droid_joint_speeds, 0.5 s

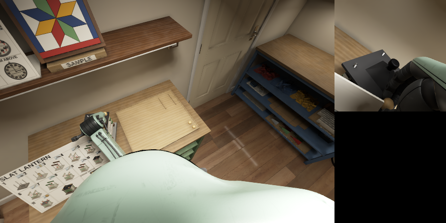R joints -26 9 110 -11 -83 17, 575 221 188, 0 0 -100, 99 13 0, 16, tips 19 39 148, 31 74 150, 8 74 150, -14 52 67. Torso joints 818. Base. Camera 97 -22 936, 52 -18 -83, -33 -95 0

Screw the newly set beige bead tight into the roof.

[0.21, 0.01, -0.02, 0.56, 0.06, -0.83, 0.81, 0.002, -0.007, 0.000, -0.001, 0.011, 0.001, 0.000, 0.009, 0.001, 0.000, 0.000, 0.000, 0.000, 0.000, 0.000, 0.000]
